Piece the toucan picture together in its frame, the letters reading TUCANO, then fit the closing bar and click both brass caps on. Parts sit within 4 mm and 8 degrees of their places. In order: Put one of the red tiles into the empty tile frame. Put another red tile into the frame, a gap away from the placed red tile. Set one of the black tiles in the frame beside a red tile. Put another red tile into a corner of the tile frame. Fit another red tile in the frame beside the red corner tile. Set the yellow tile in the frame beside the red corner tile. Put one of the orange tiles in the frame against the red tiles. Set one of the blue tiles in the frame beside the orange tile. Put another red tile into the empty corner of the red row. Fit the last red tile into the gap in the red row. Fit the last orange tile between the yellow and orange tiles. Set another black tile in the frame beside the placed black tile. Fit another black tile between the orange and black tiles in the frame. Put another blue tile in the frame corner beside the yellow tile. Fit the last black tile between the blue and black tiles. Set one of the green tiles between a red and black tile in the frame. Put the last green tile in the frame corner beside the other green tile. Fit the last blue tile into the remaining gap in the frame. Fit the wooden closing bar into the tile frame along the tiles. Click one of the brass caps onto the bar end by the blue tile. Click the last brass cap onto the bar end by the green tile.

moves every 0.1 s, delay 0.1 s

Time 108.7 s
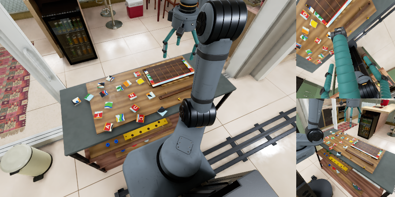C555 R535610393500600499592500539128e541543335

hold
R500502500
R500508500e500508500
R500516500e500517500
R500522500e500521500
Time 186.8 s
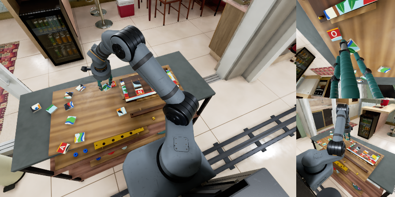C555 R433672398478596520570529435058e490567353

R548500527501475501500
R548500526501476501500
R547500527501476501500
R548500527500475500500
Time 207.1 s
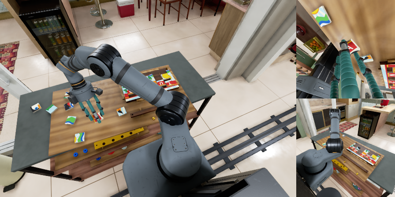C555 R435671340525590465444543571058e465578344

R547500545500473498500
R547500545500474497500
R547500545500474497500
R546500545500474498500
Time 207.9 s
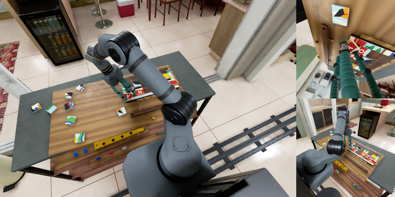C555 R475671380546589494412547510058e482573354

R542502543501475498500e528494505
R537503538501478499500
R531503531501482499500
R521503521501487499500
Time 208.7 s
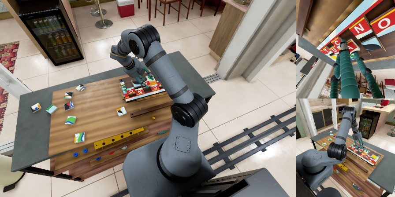C555 R498673402546587516417549471058e496570357

hold
hold
R500503499
R501507499500501499500
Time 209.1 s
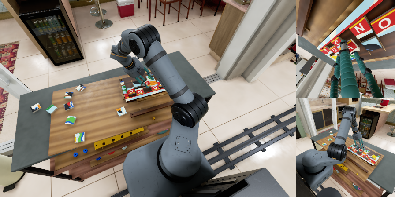C555 R498673402546587516418549471058e495571357

R501512499
R500514500500501500500
R500512500
R500509500
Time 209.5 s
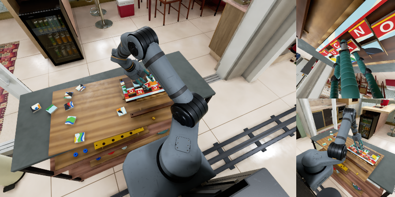C555 R498678402547587515418550473058e494574359

R499505499
R498501499499500501500
R499502500498500505500
R502503501497500509510
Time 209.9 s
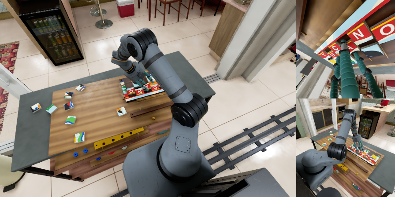C555 R498680401546588514417548472058e495574360

R502503501498500508508
R501501500
hold
hold
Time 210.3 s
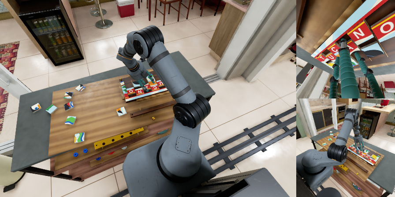C555 R498681401538592512413540471066e499573360

hold
hold
hold
R500496500
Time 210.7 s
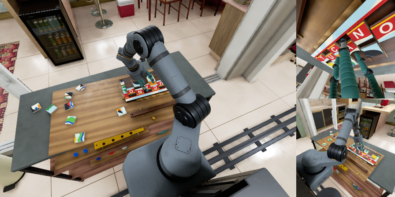C555 R498681402538592512413540471066e499573360

R499490499500499500500
R497485497500496500500
R493483493500492500505
R487484485500484500500
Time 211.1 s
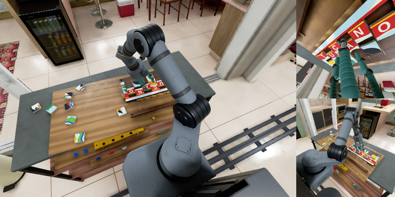C555 R497676401537592514414540467066e499568356

R480487478500476500500
R474492472500469499500
R471497469500465499500e499486467
R468500467500463500500e502489467
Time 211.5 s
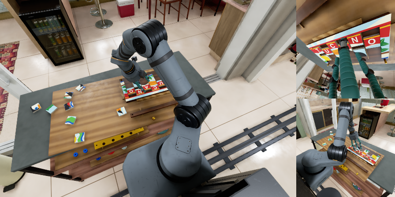C555 R487671390529591528435541436071e499560343

R468500466499462500500e503490470
R468501465499462500500
R467502464499462500500
R467504464499463500500e495491482
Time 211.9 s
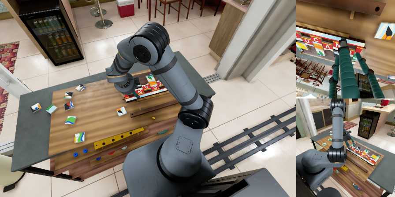C555 R473671375509591540481541411071e500556330

R468507466499464500500e493495486
R471510469499468500500e496500488
R478510474499474500500e495503492
R486508482499482501500
